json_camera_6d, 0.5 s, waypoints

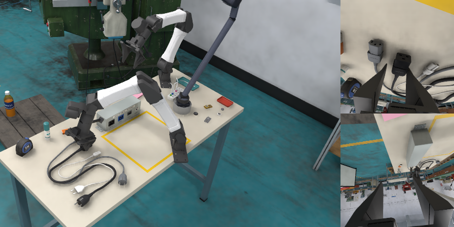R -216 -263 1887, -54 83 -11, 80 47 -39, 75. L -399 148 1640, -38 85 36, 78 51 -37, 50. Camera 2039, 13 -78 -61
{"right": {"position": [-0.216, -0.263, 1.887], "rotation": [0.269, 0.302, 0.914, 0.795, 0.466, -0.388], "gripper": 0.075}, "left": {"position": [-0.399, 0.148, 1.640], "rotation": [0.501, -0.135, 0.855, 0.776, 0.507, -0.375], "gripper": 0.050}}

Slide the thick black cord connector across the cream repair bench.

{"right": {"position": [-0.216, -0.263, 1.887], "rotation": [0.269, 0.302, 0.915, 0.796, 0.465, -0.388], "gripper": 0.075}, "left": {"position": [-0.399, 0.151, 1.641], "rotation": [0.499, -0.137, 0.856, 0.777, 0.508, -0.371], "gripper": 0.028}}
